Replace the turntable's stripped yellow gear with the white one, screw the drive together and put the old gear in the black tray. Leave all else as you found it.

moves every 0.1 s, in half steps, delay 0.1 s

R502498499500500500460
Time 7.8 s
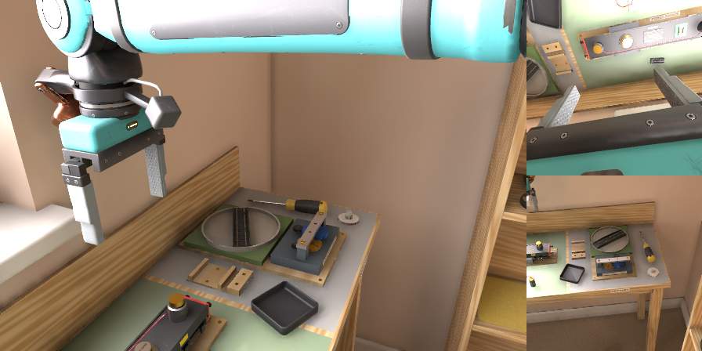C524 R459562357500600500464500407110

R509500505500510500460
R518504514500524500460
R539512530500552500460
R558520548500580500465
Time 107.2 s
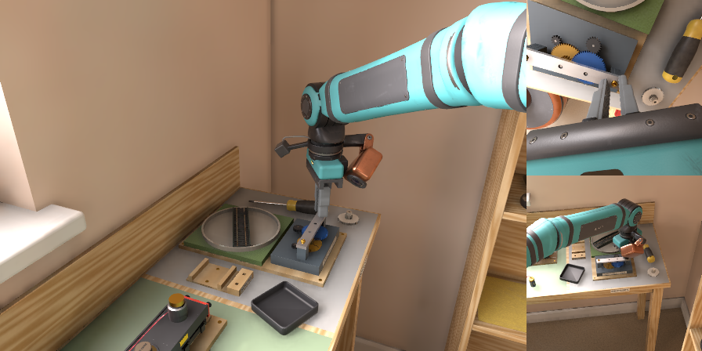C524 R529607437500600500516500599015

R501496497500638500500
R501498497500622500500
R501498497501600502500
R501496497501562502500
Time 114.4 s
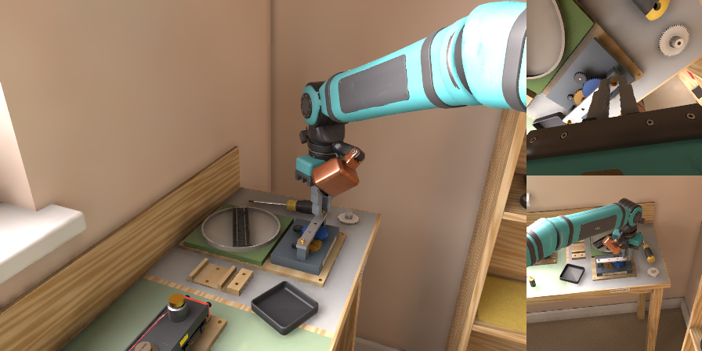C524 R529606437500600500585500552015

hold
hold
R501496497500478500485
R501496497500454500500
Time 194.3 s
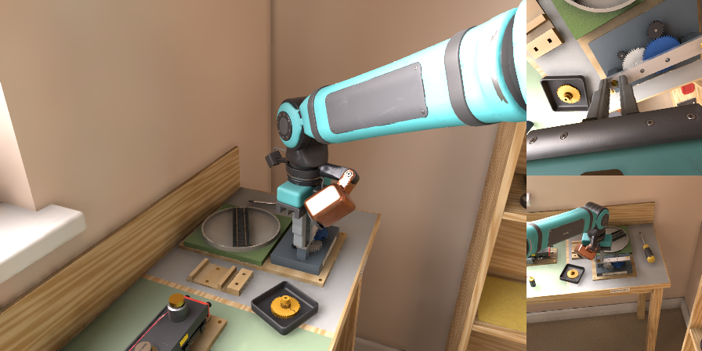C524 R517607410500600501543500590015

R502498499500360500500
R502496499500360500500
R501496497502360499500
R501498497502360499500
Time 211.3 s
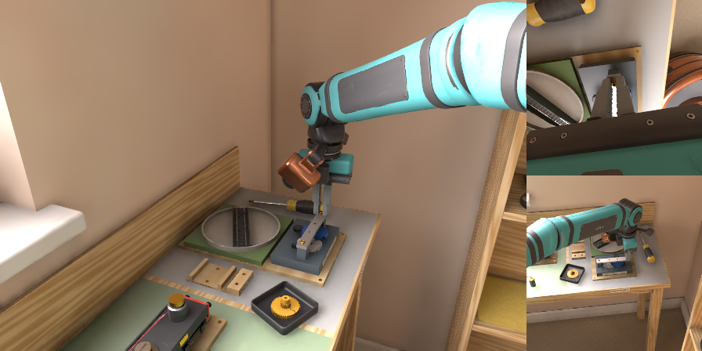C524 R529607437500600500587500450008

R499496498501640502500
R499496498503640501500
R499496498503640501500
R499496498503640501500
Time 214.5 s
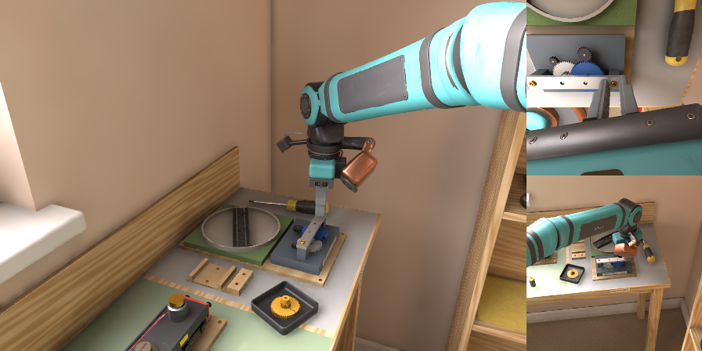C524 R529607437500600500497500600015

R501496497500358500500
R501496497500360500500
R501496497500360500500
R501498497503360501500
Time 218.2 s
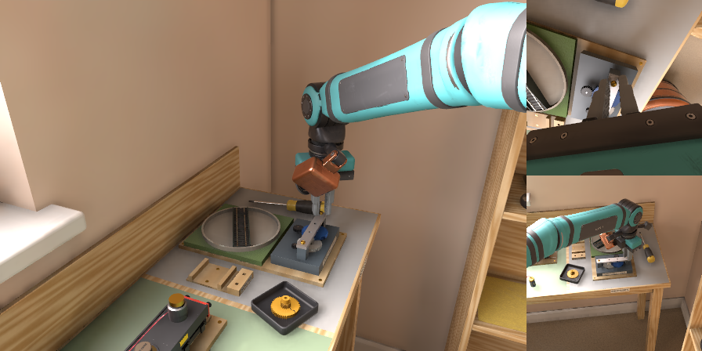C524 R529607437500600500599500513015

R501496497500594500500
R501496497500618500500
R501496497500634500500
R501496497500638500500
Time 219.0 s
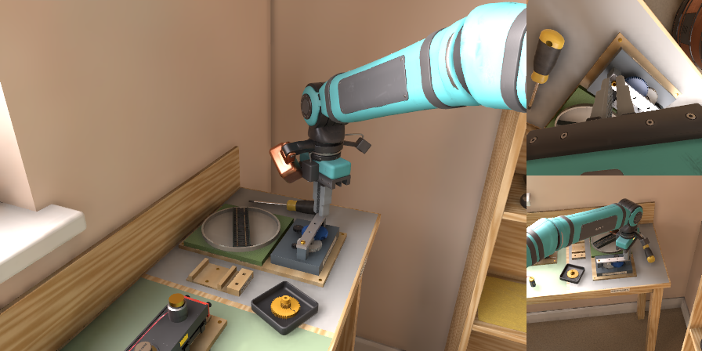C524 R529607437500600500532500405008

R501496497502640499500
R501496497502640499500
R501496497501640502500
R502496499501640502500
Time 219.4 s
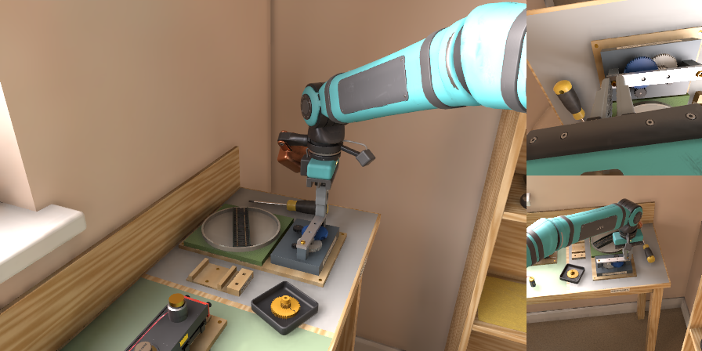C524 R529607437500600500452500412008

R502496499500640500500
R502496499499640498500
R502496499499640498500
R502496499500640500500
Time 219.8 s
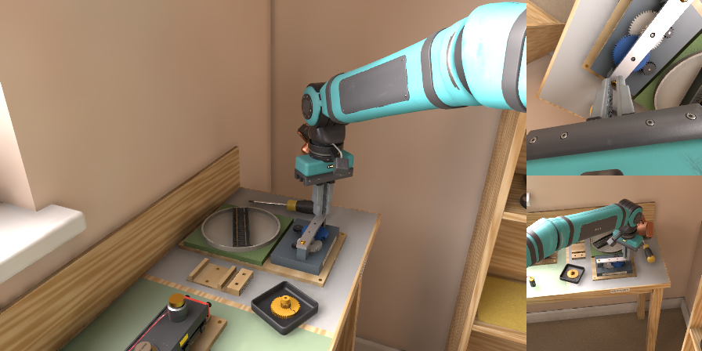C524 R529607437500600500403500476008

R502496499502642499500
R502496499502642499500
R502496499500640500500
R502496499500640500500
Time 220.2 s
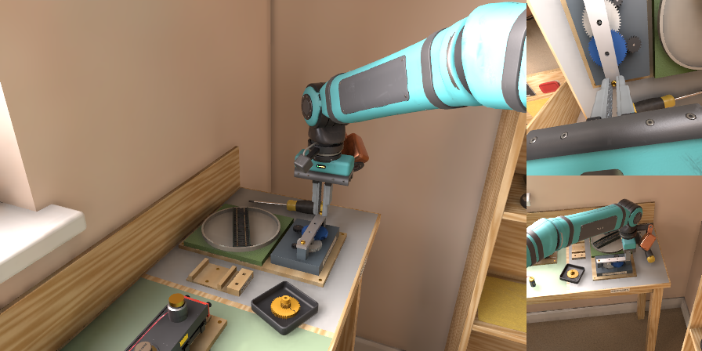C524 R529607437500600500417499556008

R502496499500640500500
R502496499499640498500
R502496499500640500500
R502496499500640500500
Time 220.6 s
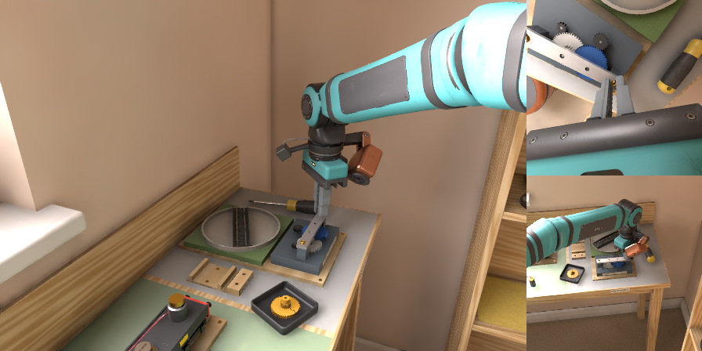C524 R529607437500600500485500599008

R502496499500640500500
R502496499500638500500
R501496497500622500500
R501496497500596500510
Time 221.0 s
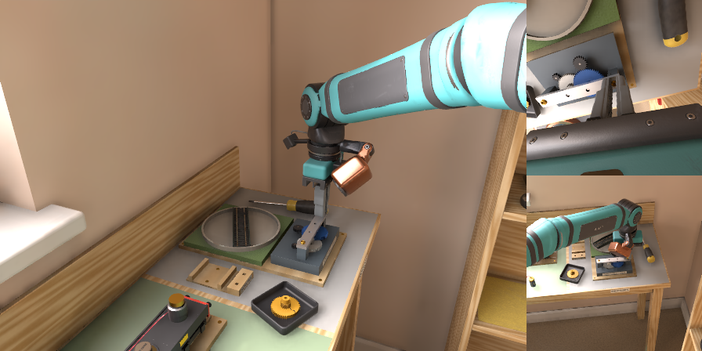C524 R529607437500600500562500578008

R501496497500536500507
R501496497500474500500
R502498499500418500500
R502498499500384500500
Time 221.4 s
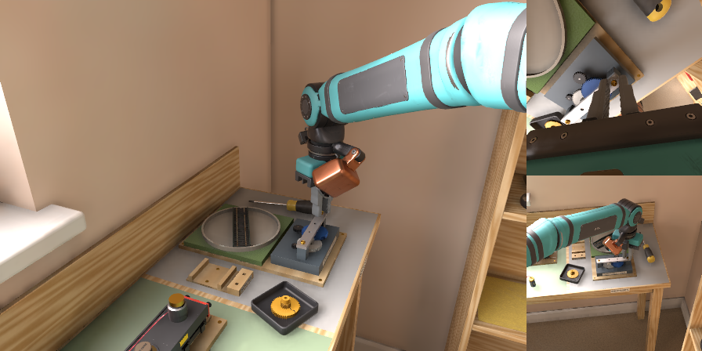C524 R529607437500600500574500567015

R501498497500366500500
R501496497500362500500
R501496497500360500500
R501496497500360500500
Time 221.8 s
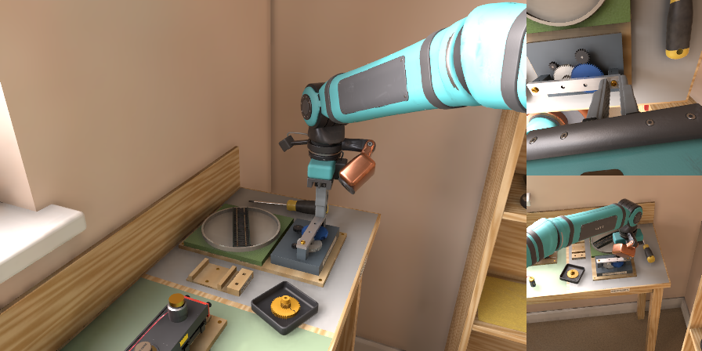C524 R529607437500600500507500600015

R501498497500360500500
R501498497500360500500
R501498497503360501500
R501496497501358502500
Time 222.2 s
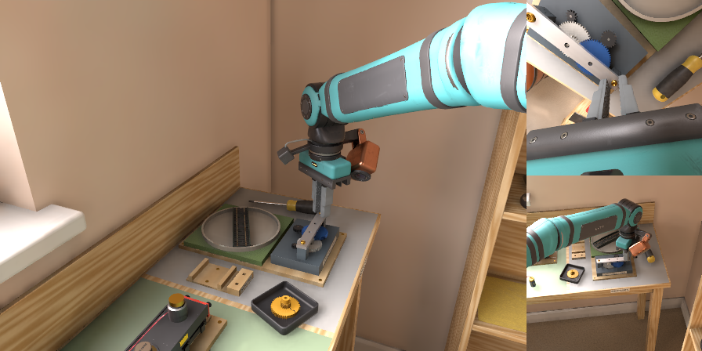C524 R529607437500600500431500573015

R501496497501358502500
R502496499500360500500
R502498499502360499500
R501496497502360499500
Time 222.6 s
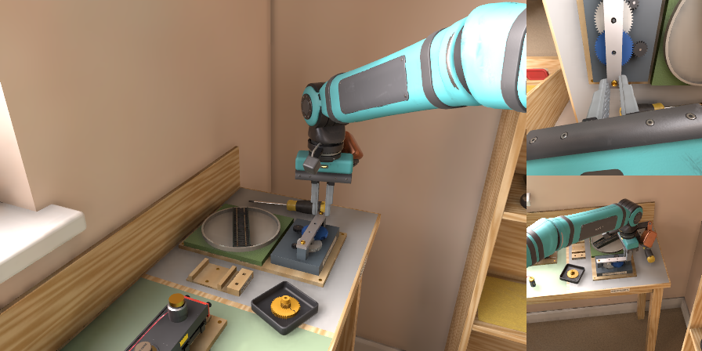C524 R529607437500600500401500488015

R501496497503360501500
R501496497500360500500
R501498497500360500500
R501498497500360500500
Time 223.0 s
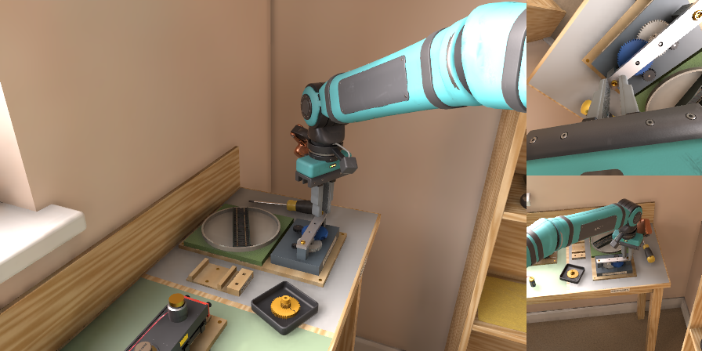C524 R529607437500600500434500425015

R501498497500360500500
R501496497500360500500
R502496499500360500500
R502496499500360500500
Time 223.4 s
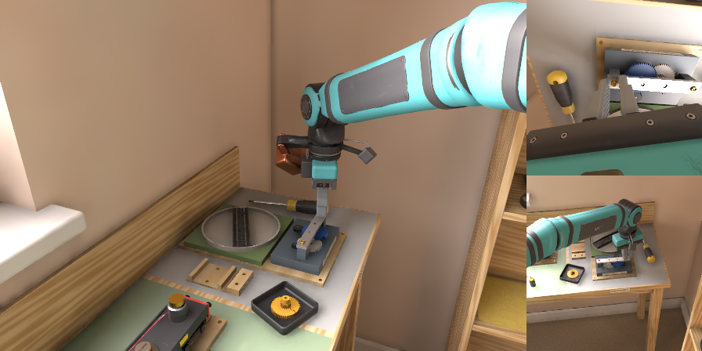C524 R529607437500600500511500401015

R502496499500360500500
R501498497500360500500
R501498497500358500500
R501498497500362500500
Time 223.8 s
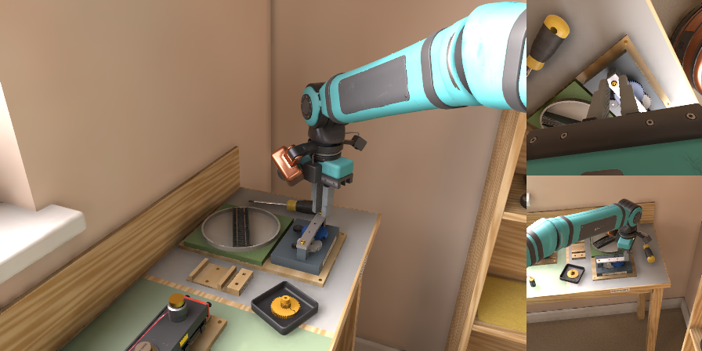C524 R529607437500600501581500441015

R499496498500378500500
R499496498500402500500
R501496497500438500500
R501498497500468500500
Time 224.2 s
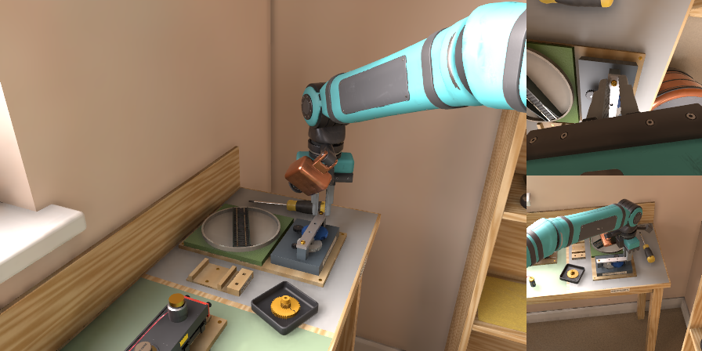C524 R529607437499600500600501506015

hold
hold
hold
hold
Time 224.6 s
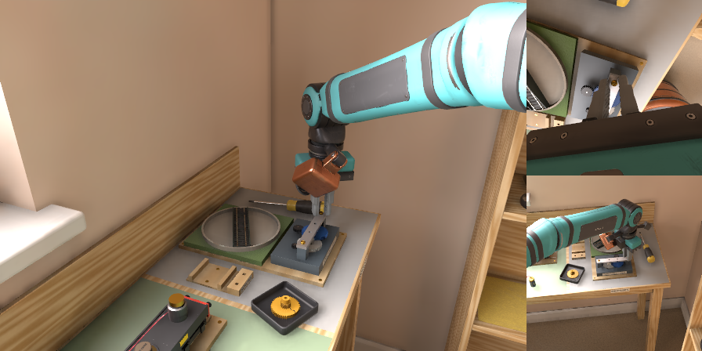C524 R529607437499600500599501514015

R502496499500528500485
R502496499500558500500
R501496497500596500500
R501496497500618500500
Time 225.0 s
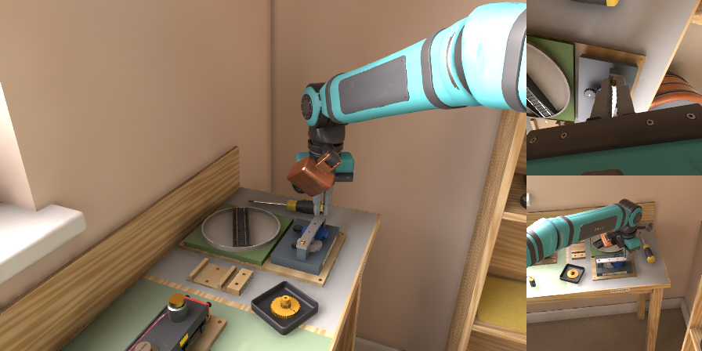C524 R529607437500600500597500478008

R501496497500634500500
R501496497500638500500
R501496497500640500500
R501496497500640500500
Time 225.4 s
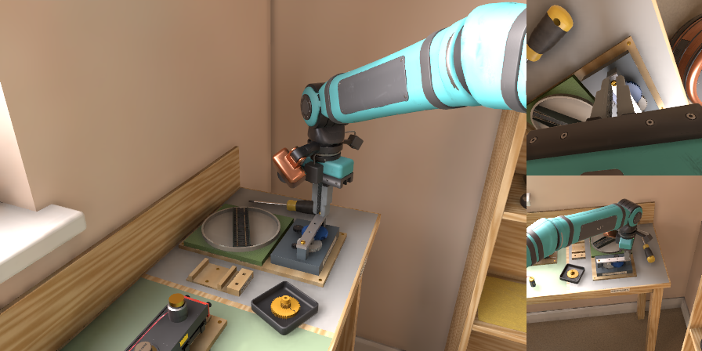C524 R529607437500600500559500420008

R501496497500640500500
R501496497500640500500
R501496497500640500500
R501496497500642500500
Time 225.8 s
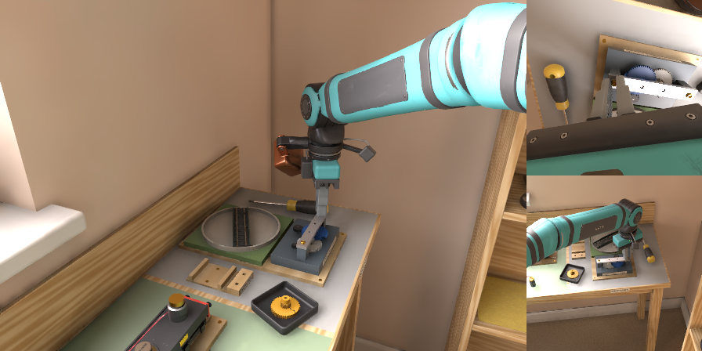C524 R529607437500600500481500402008

R501496497500642500500
R501496497502640499500
R501496497502640499500
R501496497500640500500
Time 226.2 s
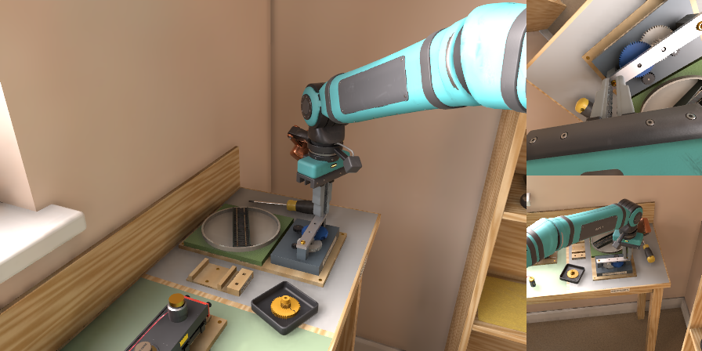C524 R529607437500600500415500448008

R501496497500640500500
R501496497500640500500
R501496497500640500500
R501496497500640500500
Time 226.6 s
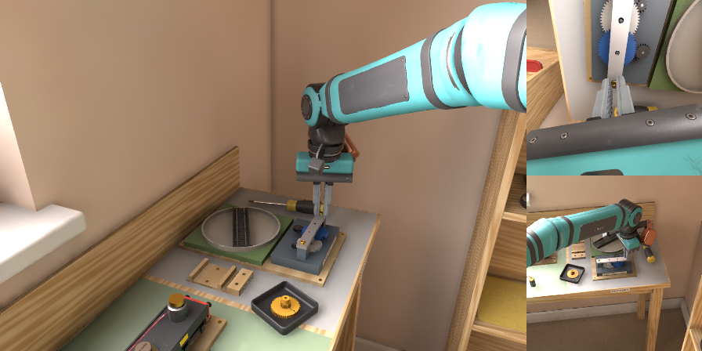C524 R529607437500600500404500528008

R501496497500640500500
R501496497498640501500
R501496497498640501500
R501496497498640501500
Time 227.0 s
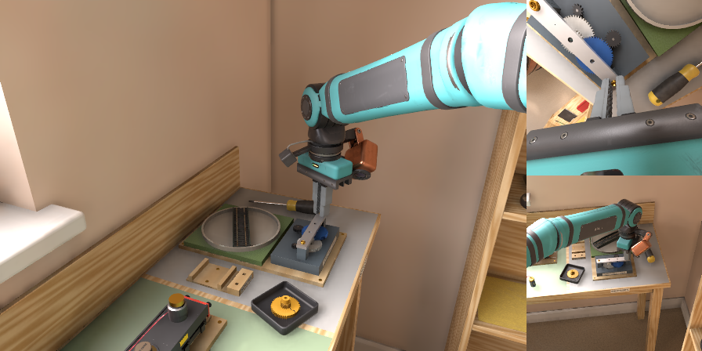C524 R529607437500600500456500590008

R501496497500642500500
R501496497500642500500
R501496497500640500500
R501496497500636500500
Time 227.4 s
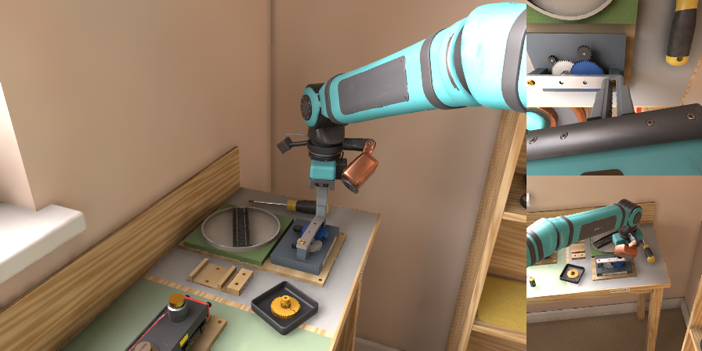C524 R529607437500600501537499593008

R501496497500622500500
R501496497501596502510
R501496497501536502507
R501496497501474502500
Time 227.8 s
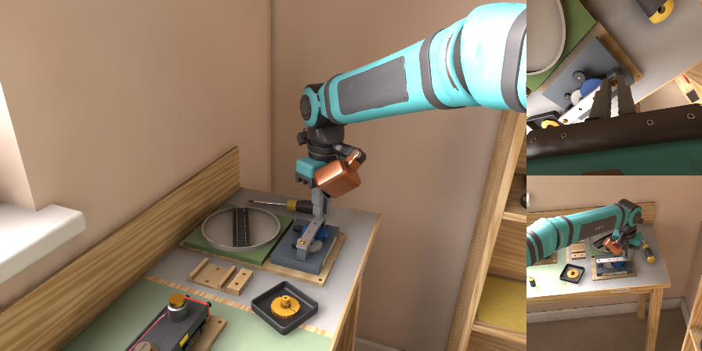C524 R529607437500600501581499559015

R501496497500418500500
R502496499500384500500
R501496497500366500500
R501498497500360500500
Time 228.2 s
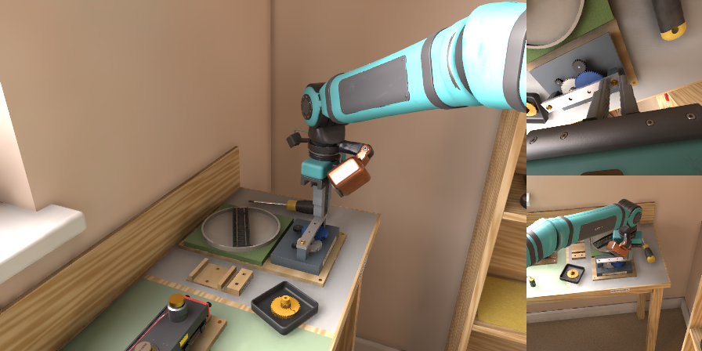C524 R529607437500600500537500593015

R499498498500360500500
R499498498502360499500
R502496499502360499500
R501496497502360499500
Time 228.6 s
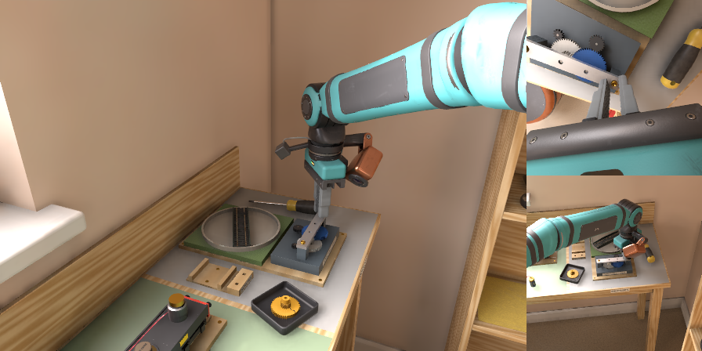C524 R529607437500600500457500590015

R501496497500360500500
R501498497500360500500
R502498499500360500500
R502496499502360499500
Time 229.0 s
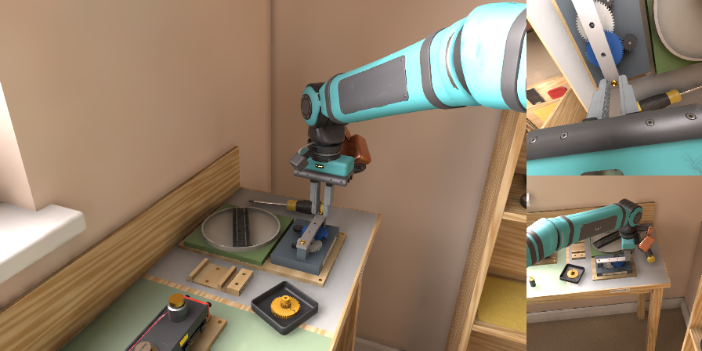C524 R529607437500600500402500519015

R501496497502360499500
R501496497501360502500
R501496497501360502500
R502498499500360500500
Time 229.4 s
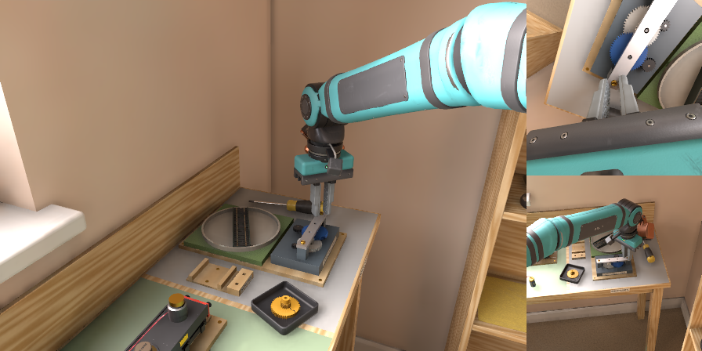C524 R529607437500600500414500449015

R501498497500360500500
R501498497500358500500
R501496497500358500500
R501496497501360502500
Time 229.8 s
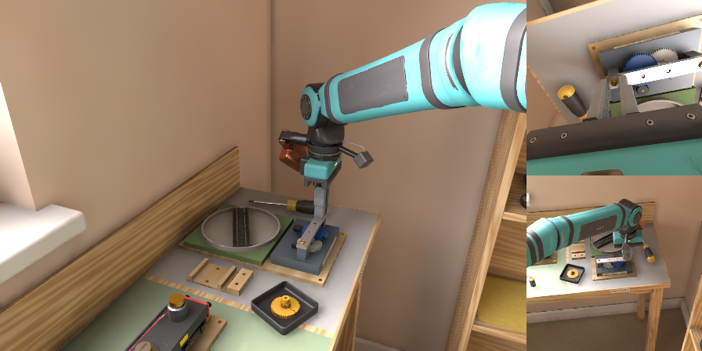C524 R529607437500600500480500402015

R501496497500360500500
R502496499500360500500
R502498499500360500500
R502498499500360500500
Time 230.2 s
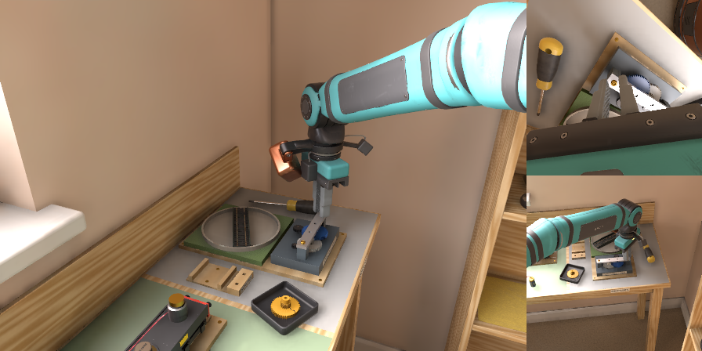C524 R529607437500600500559500419015

R501498497500360500500
R501496497500362500500
R499496498500378500500
R501496497500400500500
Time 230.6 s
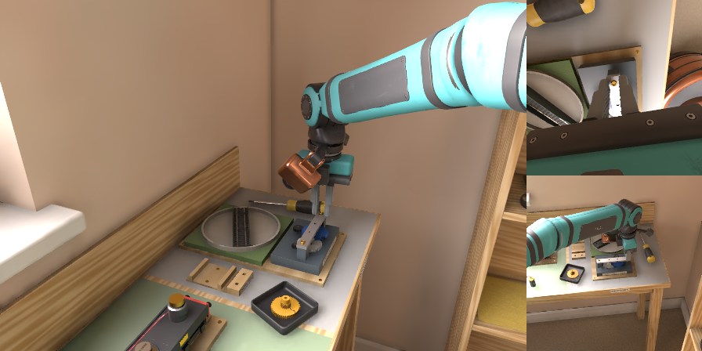C524 R529607437500600500599500486015

R501498497500438500500
R501498497500470500500
hold
hold
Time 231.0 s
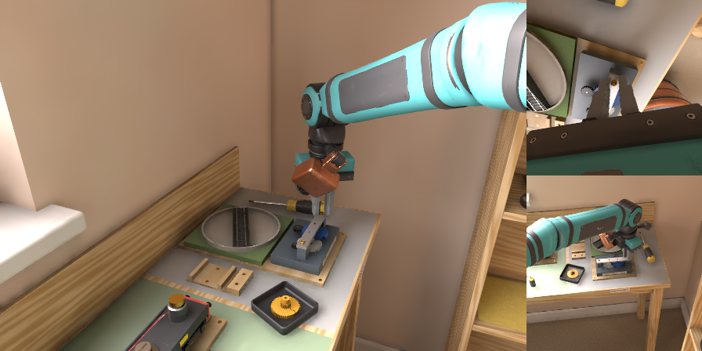C524 R529607437500600500599500514015

hold
R501496497500520500485
R502496499500544500500
R502496499500582500500
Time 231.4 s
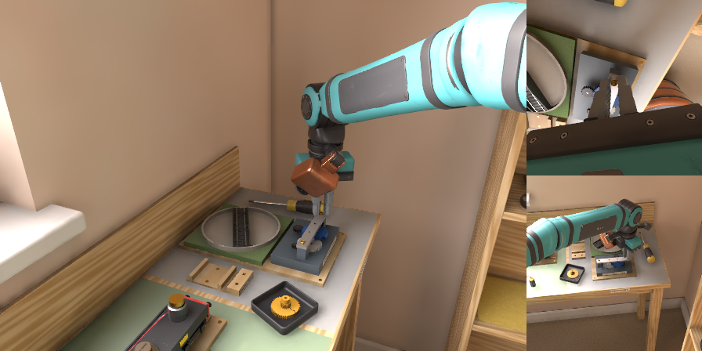C524 R529607437500600500600500504008

R502496499500610500500
R502496499500630500500
R501496497500638500500
R501496497500640500500
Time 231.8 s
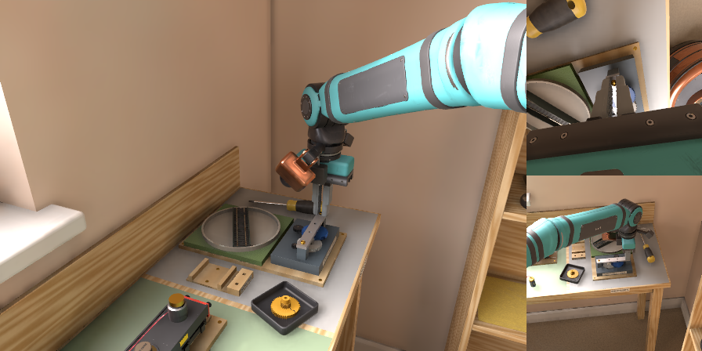C524 R529607437500600500579500439008

R501496497502640499500
R502496499502640499500
R502496499500640500500
R501496497500640500500
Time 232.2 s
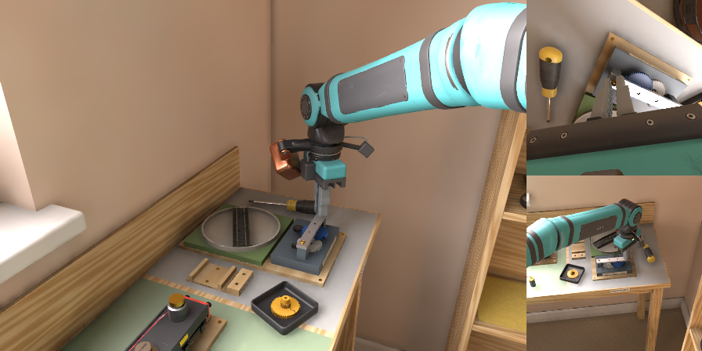C524 R529607437500600500508500400008

R501496497500640500500
R501496497502640499500
R501496497502640499500
R501496497502642499500
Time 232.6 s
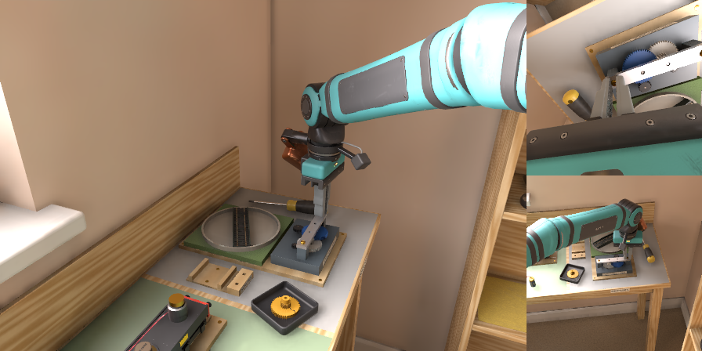C524 R529607437500600500432500427008

R501496497500642500500
R501496497500642500500
R502496499500636500500
R502496499500614500500
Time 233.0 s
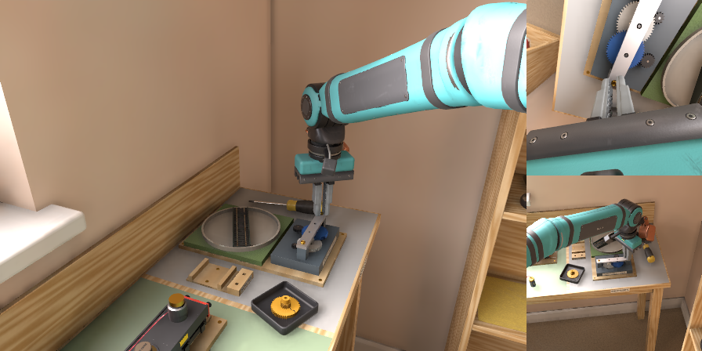C524 R529607437500600500400500500008

R502496499500586500510
R501496497500552500508
hold
hold
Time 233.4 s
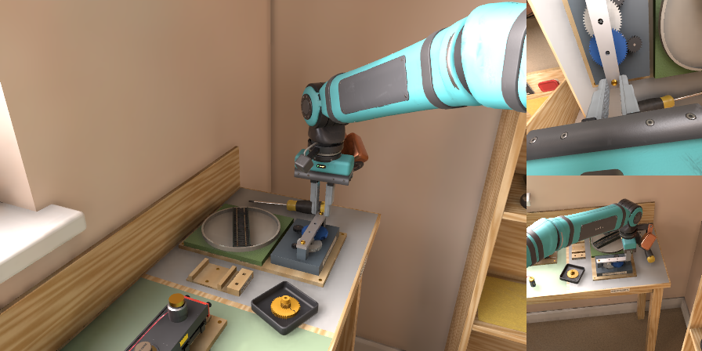C524 R529607437500600500408500539016

hold
hold
R502490499
R502482499500502500536
R501470506496512502500
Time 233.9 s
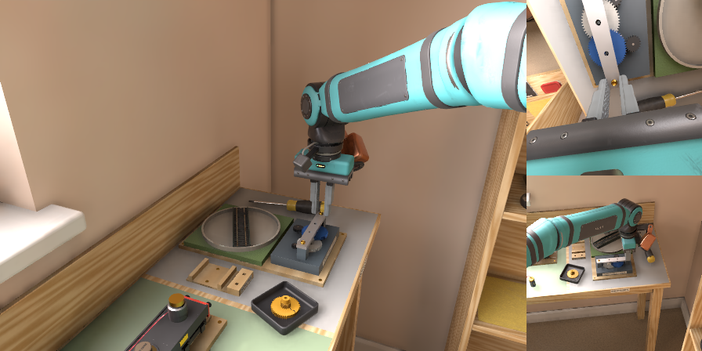C524 R529606437500600500408500540017

R499466516492528506500
R498472532484550512500
R495482546477570517500
R492490557474582524500
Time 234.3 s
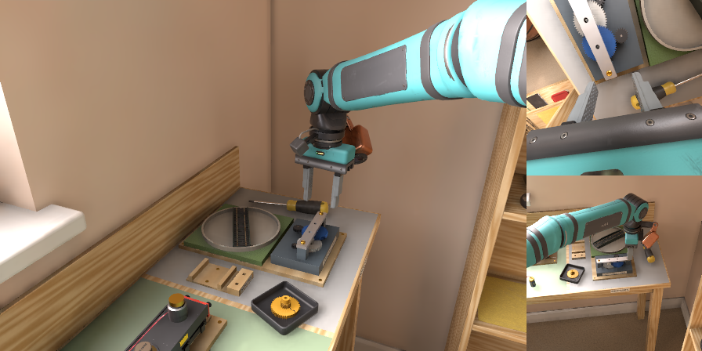C524 R528601442493600493421499561052

R492492562475588527500
R490494562479588530500
R490496562482588533500
R490504562488586535500
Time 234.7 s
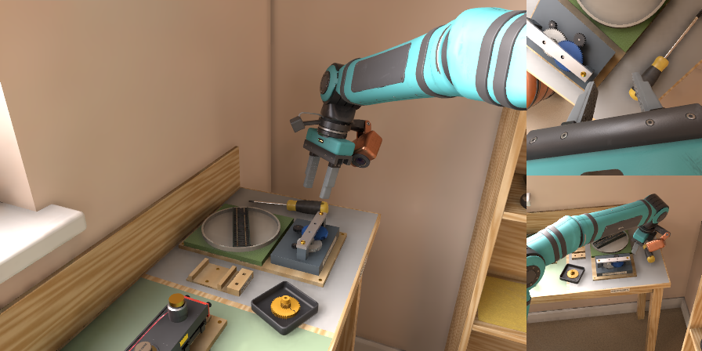C524 R526601453472595489462500592052

R491512560494586534500
R493524554498582534500
R494530547502576532500
R498536538503562525500
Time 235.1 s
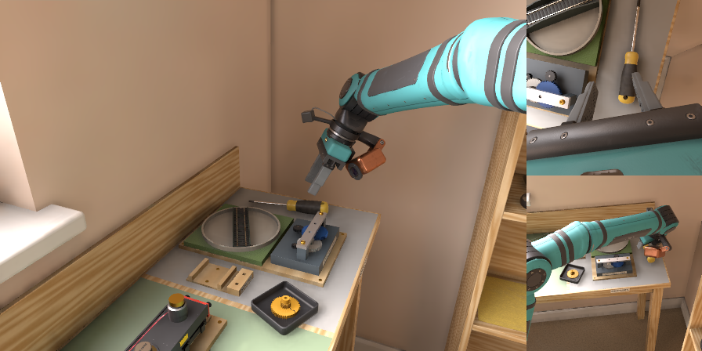C524 R525605463451587505510500599052

R499536527504544518500
R501532515504526509500
R500524504
hold
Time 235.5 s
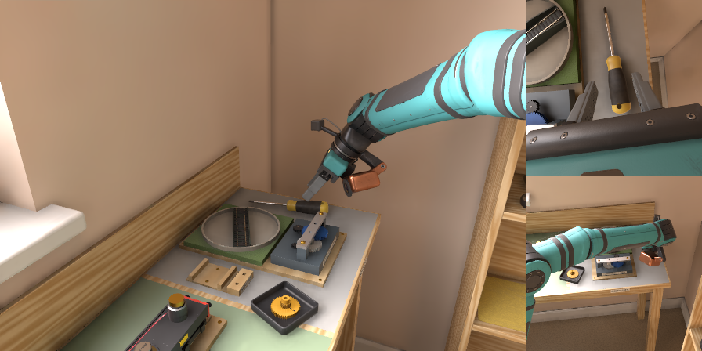C524 R525611467447583517530500595052

hold
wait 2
R501502497
R502508499
R502518499
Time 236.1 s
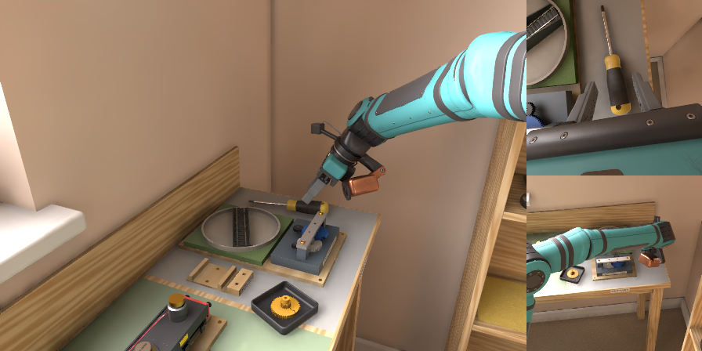C524 R525612467447583517531499595052

R502526499
R501530497
R501530497
R501526497501500502500
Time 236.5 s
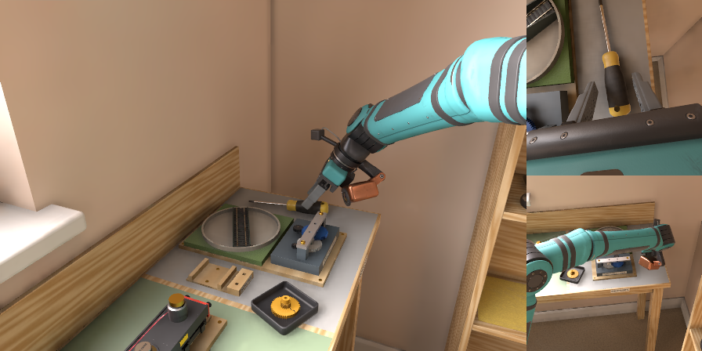C524 R525617467447583517530500595052

R501520497
R501514497
hold
R499502498
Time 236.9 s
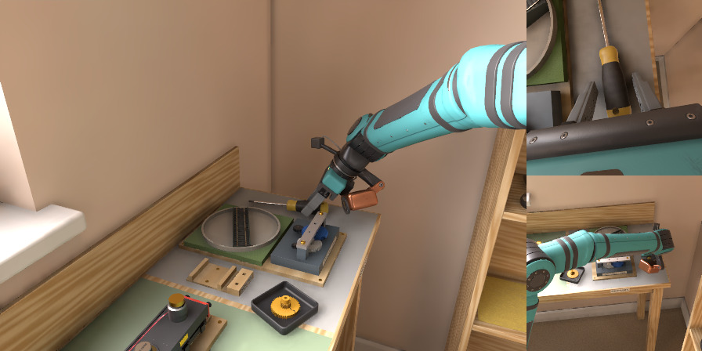C524 R525621467446583517530500595052

hold
R502498499500500500460
R502498499500500500460
R502496499500500500462
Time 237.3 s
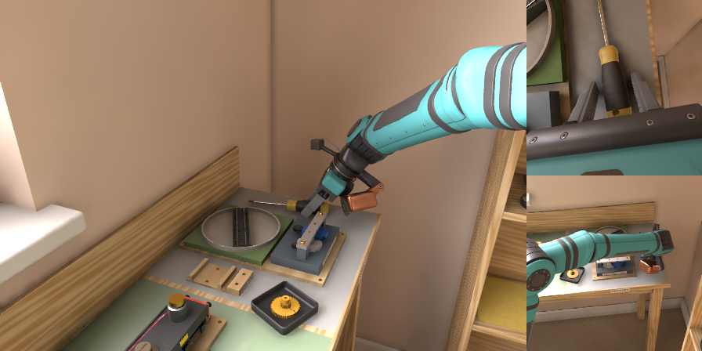C524 R524621467446583517530500595033

hold
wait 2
R501488497
R501478497
R504456494498498496500
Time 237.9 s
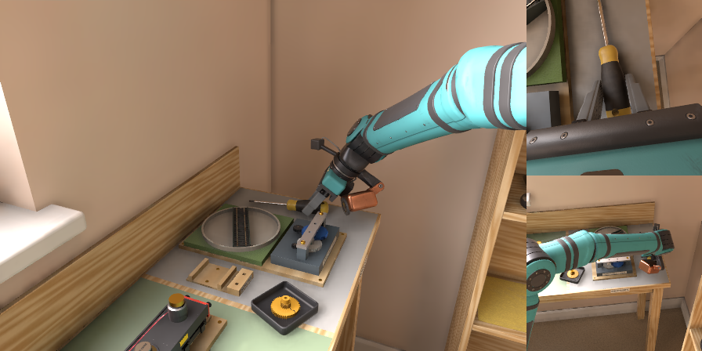C524 R525620467447583517530500595033

R508436489498496490500
R516412482494488478500
R522396472491480467500
R526386466489472454500
